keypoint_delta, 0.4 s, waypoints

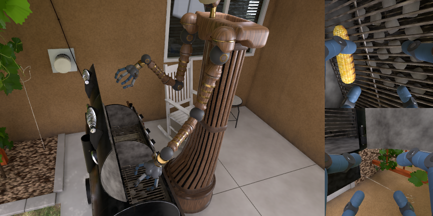R -305 792 1625, -72 65 -25, -66 -54 52, 89, tips 0 -54 179, 55 0 179, 0 54 179, -54 0 179. L -72 1185 954, -53 85 -6, 51 38 77, 111, tips 0 66 179, 65 0 179, 0 -65 179, -65 0 179. Camera 2169, 3 53 84, 100 -5 0

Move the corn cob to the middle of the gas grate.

R500500500i500500500m499500500r500500500 L481502493496497494506504506t500496499i494500499m500506499r506500499
